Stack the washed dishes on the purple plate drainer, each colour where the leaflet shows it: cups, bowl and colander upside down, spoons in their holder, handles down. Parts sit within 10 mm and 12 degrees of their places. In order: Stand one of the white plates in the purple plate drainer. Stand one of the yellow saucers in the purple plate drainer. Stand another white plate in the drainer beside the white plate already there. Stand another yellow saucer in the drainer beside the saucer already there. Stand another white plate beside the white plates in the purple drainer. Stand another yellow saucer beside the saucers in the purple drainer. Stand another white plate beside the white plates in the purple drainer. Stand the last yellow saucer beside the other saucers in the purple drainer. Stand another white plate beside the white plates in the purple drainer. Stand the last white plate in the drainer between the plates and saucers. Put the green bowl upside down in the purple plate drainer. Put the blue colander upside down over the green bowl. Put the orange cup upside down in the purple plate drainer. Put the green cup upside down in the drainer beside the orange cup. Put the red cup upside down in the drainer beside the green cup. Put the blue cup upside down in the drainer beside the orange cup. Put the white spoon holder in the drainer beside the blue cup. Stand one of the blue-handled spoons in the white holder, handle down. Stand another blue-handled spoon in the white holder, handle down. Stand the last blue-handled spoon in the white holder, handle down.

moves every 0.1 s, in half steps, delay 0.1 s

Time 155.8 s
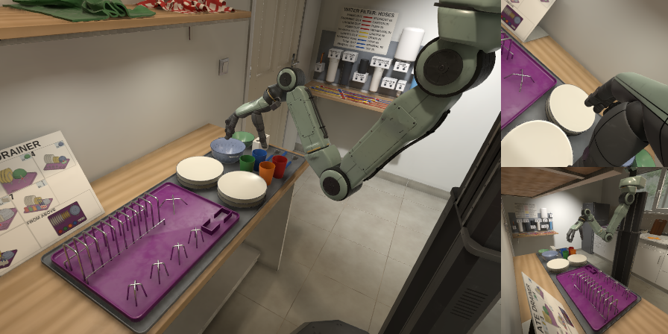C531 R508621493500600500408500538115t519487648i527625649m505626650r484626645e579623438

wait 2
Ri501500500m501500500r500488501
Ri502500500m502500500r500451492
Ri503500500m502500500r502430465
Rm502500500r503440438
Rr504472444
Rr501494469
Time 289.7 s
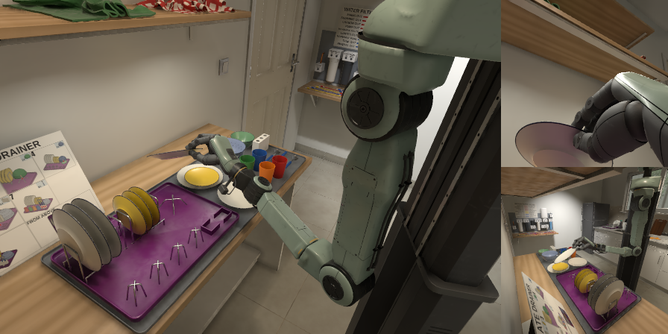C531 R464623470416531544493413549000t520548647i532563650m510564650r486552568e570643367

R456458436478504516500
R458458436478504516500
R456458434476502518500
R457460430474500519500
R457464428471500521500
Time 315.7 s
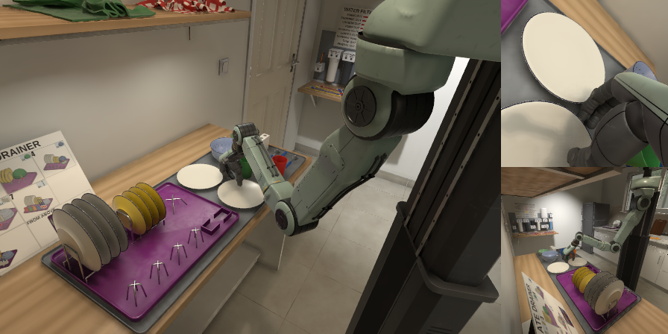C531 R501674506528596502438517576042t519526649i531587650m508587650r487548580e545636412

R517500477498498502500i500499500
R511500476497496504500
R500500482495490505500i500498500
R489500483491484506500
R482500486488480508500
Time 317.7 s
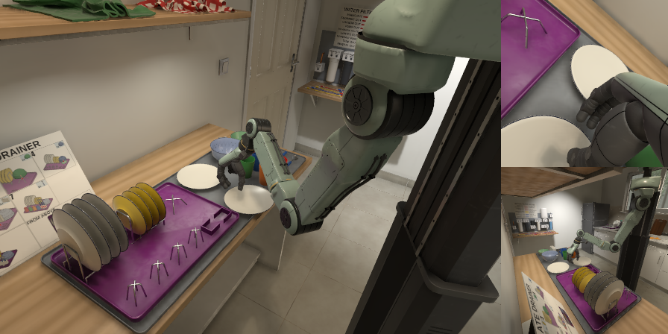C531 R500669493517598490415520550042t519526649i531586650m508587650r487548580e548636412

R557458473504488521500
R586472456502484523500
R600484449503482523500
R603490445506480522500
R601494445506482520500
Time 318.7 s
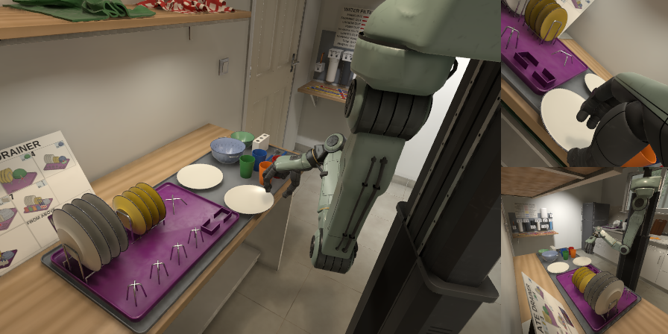C531 R540658471481598506406480527042t519526649i531587650m508587650r487548580e565643388

hold
hold
hold
R500506498502500509500t500503500i500499500m500498500
R503514496504500519500t500506500i500495500m500495500
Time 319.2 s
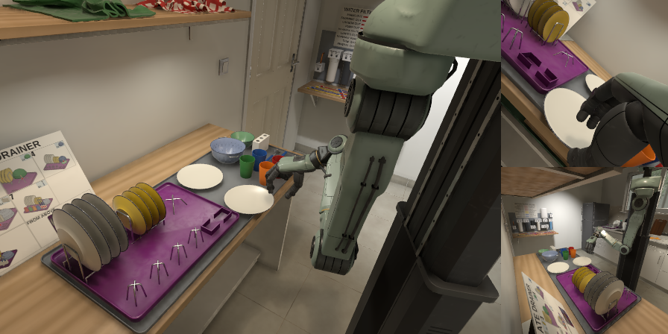C531 R542658470479598506406478527042t519526649i531587650m508587650r487548580e566643387

R503522495507500534500i500492500
R504532491511500547500t500505500i500496500m500495500
R504538491513500556500t500504500i500496500m500495500
R504538493515502558500i500497500
R501536496514504552500t500505499m500498500r500500499
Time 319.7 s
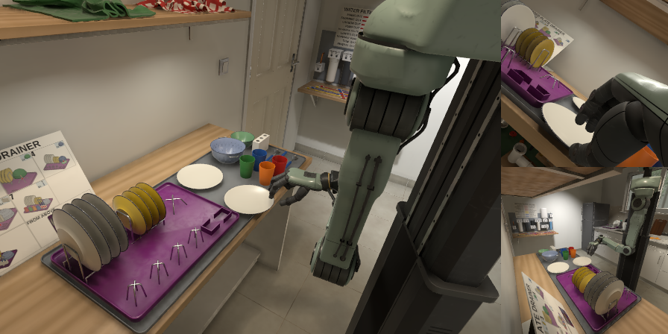C531 R541665468442580515423440522027t520533649i531580650m508579650r487548580e565644380

R498536498511504545500t500501500i500500501r500501500
R490532498506504532500t500502500i499500500m500499500
R484524501503502517500t500506499i499497499m500497499r500500499
R479518504t500499500i500499500m500499500r500500501
R480516506500500500500t500498500
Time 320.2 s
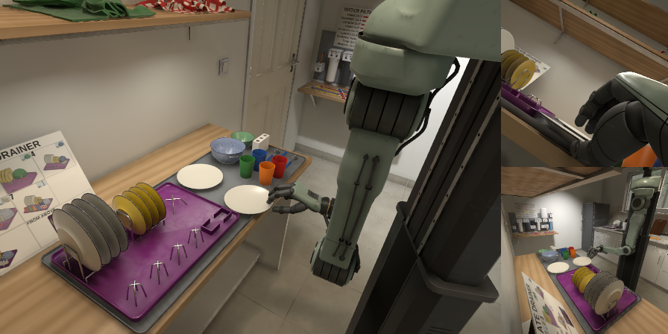C531 R537672469420556522447417518019t520539648i530576649m508576649r487549579e565644380

R485512505r500500501
R489506502
R496504501
hold
R500500500
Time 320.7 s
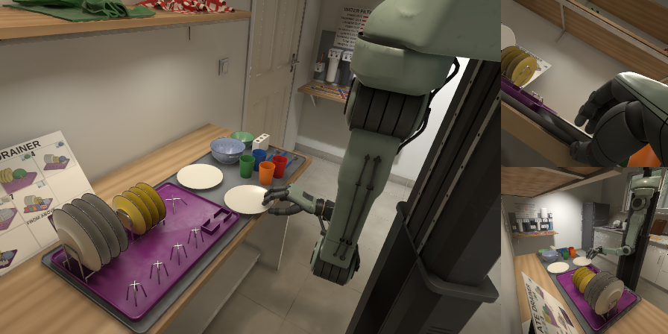C531 R534675470420556522447417518023t520535649i531577650m508577650r487549580e565644381

hold
Rt500501500i500497499m500499500
Rt500505500i500494499m500496500
Ri500494500
Rt500504500m500496500
Rt500504500i500496500m500496500
Rt500504500i500495500m500496500
Rt500504500i500495500m500495500
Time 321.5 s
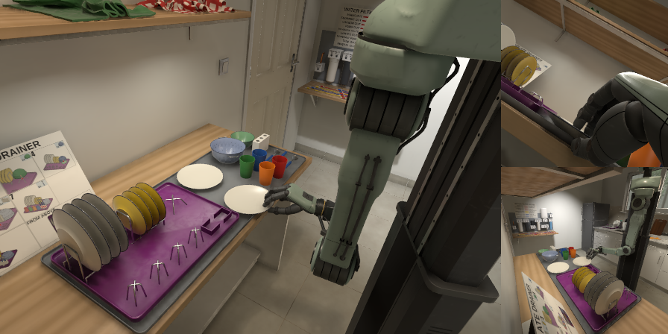C531 R534675470420556522447417518010t520541649i531570650m508571650r487549580e565644381

Rt500504500i500495500m500495500
Rt500504500i500499500m500495500
Rt500504500m500495500
R500498500t500504500m501500500
R500490500502500502500t500504499i499495499m500498499
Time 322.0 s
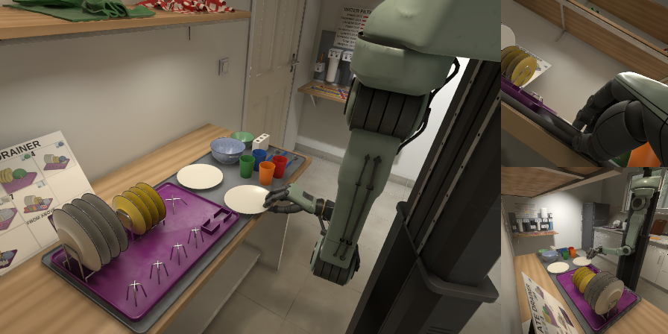C531 R534675470420556522447417518001t520546649i531567651m508565650r487549580e565644381

R500480500505500507500t501515494i498490497m499493496r500500497
R500460500505500513500t502524489i497486494m498488493r500500496
R502442500506498520500t503527488i497486494m499487493
R502430498508498522500t504527488m499487493r500500497
R502426498509498524500r500500497
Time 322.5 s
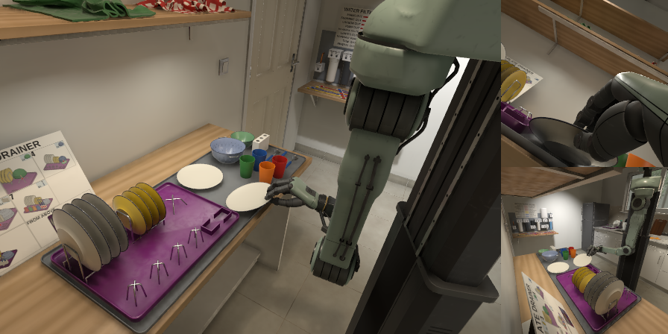C531 R534664470414545524457411514000t520549648i530564650m508564649r487549576e565644380

R490426498504494519500t503525489i497486494r500500497
R476424497498488512500i497485494r500500497
R451424492488478498500r500501497
R427426485479470482500
R414428483476470469500r500501497
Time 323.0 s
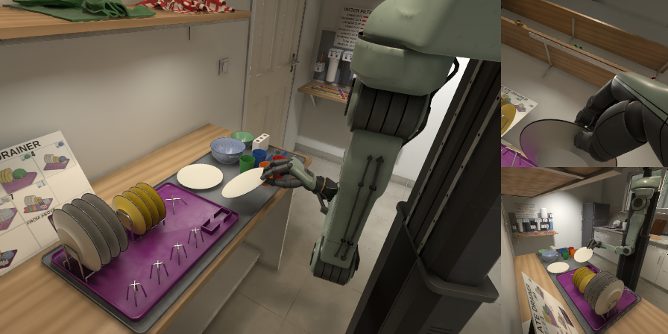C531 R526643468409541511460409513000t520550647i531565650m507565650r487549571e565644381

R406430481473474462500
R404430479472482458500m500486492r500501497
R406430479474490456500
R410430480476498458500
R413432478479508461500
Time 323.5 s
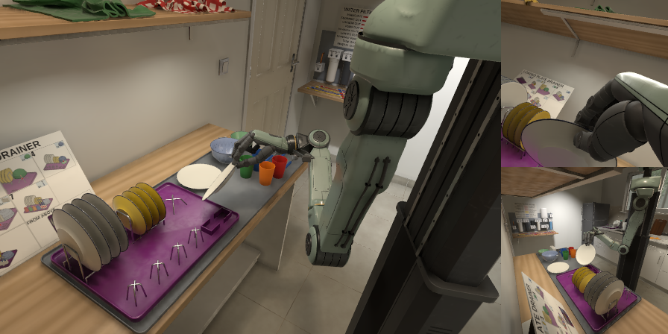C531 R501625461434572480425438523000t520549648i531565650m510564649r487551568e563643391

R413434478481516463500
R415436479482526470500
R418438479481532474500
R423440478481538482500
R425444479482544488500
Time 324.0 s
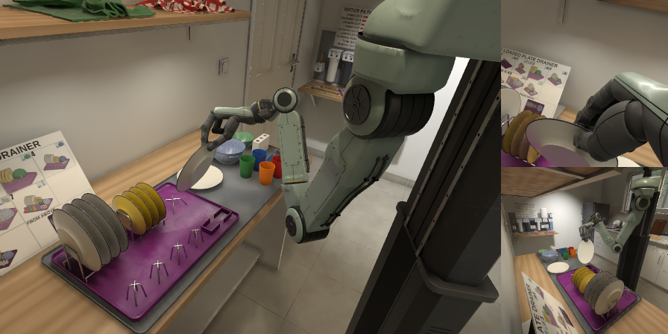C531 R478608455454585475418471550000t520549648i531565650m511564649r487551567e552638407

R429450475481548492500
R434456472480550500500
R437460471480550506500
R443468468480548510500
R448478465479548514500
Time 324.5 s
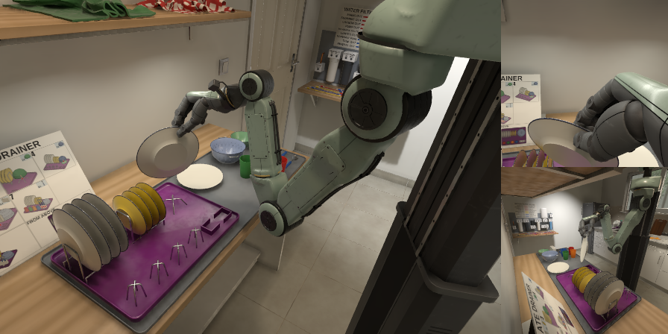C531 R458595448446582482450486586000t520549648i531565650m511564649r487551567e534634409

R450484463480550516500
R456490456484548519500
R461498453485544522500
R465504452487542524500
R470512447489540524500
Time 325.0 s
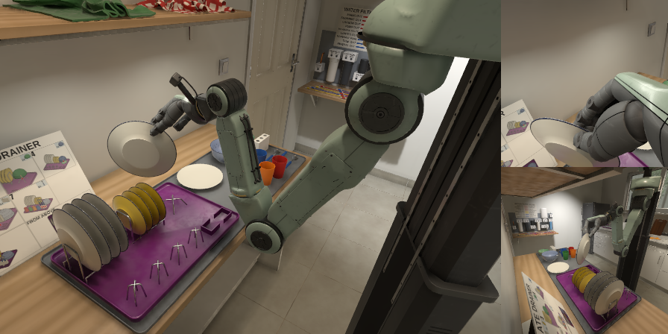C531 R445592437427568497495498600000t520549648i531565650m511564649r487551567e525635395

R475516442491538523500
R477518440495536524500
R479524434499532524500
R482528427502528523500t504525489m496486493r500501500
R487526432502522519500
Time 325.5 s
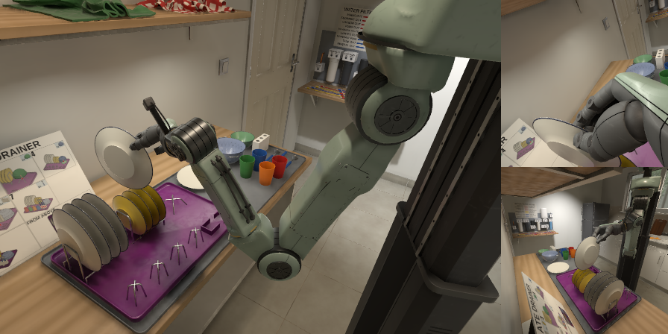C531 R438597421416550522528505596000t520549648i531565650m510564649r487551567e530638378

R490522447503516515500
R494514468502508511500m499488494
R498506487501502504500
hold
hold
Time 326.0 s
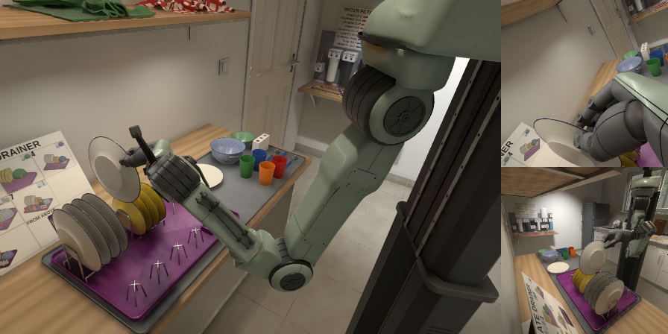C531 R436601411415541532538506592000t520549648i530565650m507563649r487552567e535640372

R497500495
R492498490
R485498483500502500500
R482500476502502500500
R482512476
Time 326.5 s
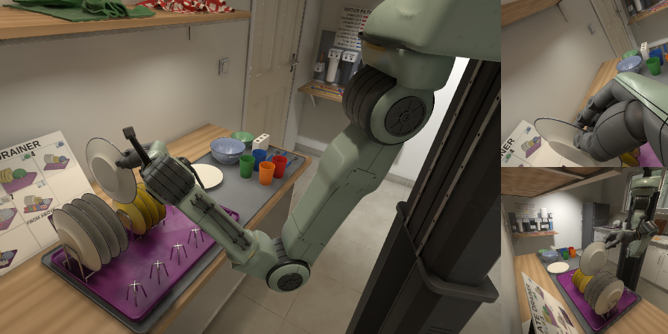C531 R433601408415542533539506592000t520549648i530565650m507563649r487552567e533639371

R486524481
R493536486500500500500
R498542491
R499538496
R500530498
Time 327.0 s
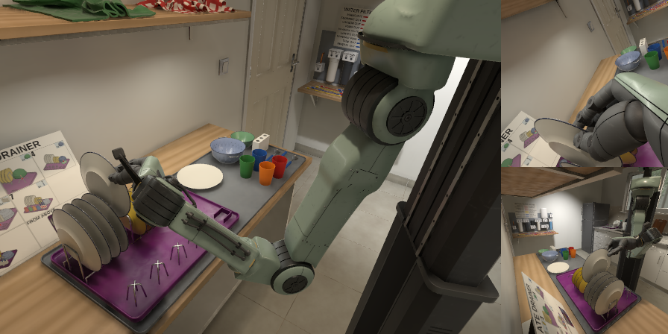C531 R430610404415542533539506592000t520549648i530565650m507563649r487552567e535640370

R502524500500500500500
R502524502
R502528502
R502534502
R504540503t503525489i497484493
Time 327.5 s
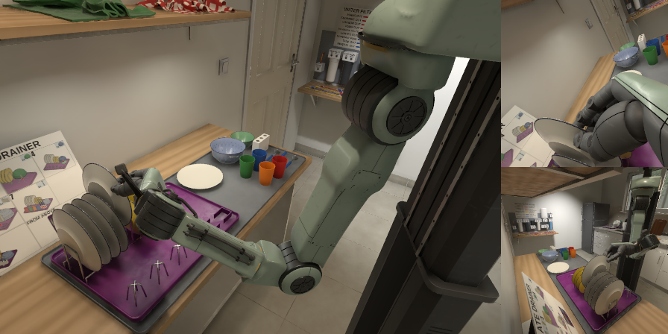C531 R431618404416542533539505592000t520549648i530565650m507563649r487552567e540641371

R503546505
R503548505
R504550503
R504546503
R502540500
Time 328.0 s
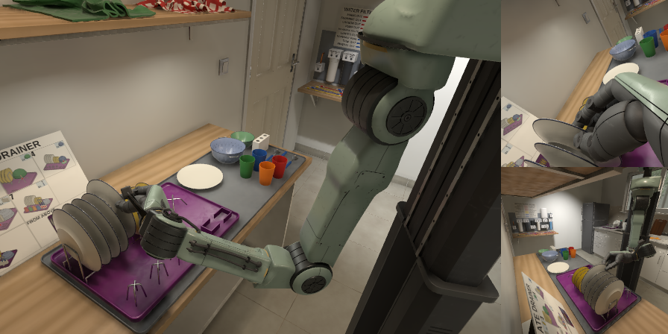C531 R431631405416542533539505592000t520549648i532564650m507563649r487552567e547642373

R502526500
R502514500
hold
hold
hold
